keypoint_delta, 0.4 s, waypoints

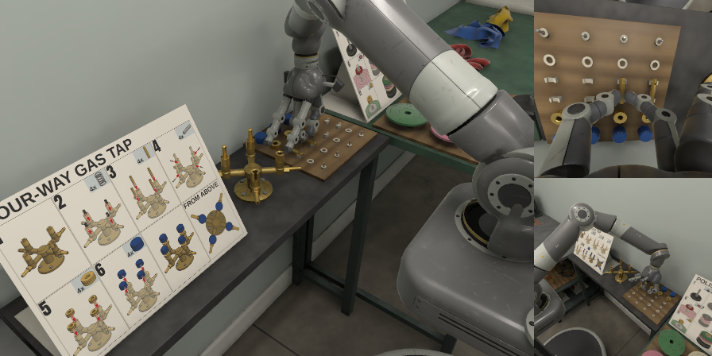R 102 677 1081, 5 99 -15, -62 -9 -78, 4, tips 0 -15 176, 30 123 159, 0 13 178, -30 125 157. Base. Camera 727, 0 61 79, 100 0 0

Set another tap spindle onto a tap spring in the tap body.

R500503500508502510492500490t500493500i500502498m500507500r500500500 B500500500
